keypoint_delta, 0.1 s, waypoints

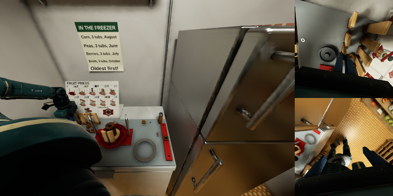R 288 70 22, -1 100 0, 77 1 -64, 110. L -465 466 433, 0 100 0, -1 0 100, 8. Base. Head 34 34. Camera 586, 0 55 83, 100 0 0

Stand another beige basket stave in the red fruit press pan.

R501501499498498502499500503 L500490501500500492500500508 B500500500 E495501
